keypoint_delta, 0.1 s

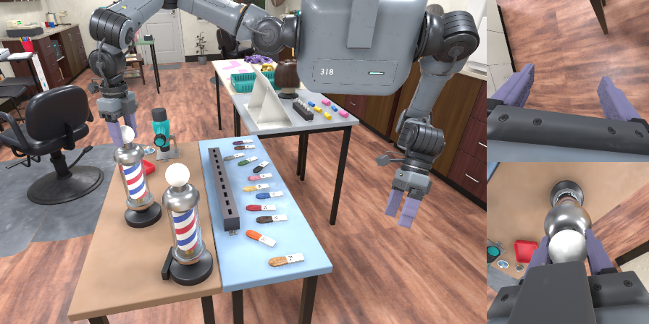R -341 355 769, -1 100 0, -34 0 -94, 50. L 393 523 610, -28 88 -37, 14 42 89, 94. Camera 641, -1 50 87, 100 2 0

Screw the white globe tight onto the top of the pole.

R502509502526500477478500522 L501500501501500500501500500
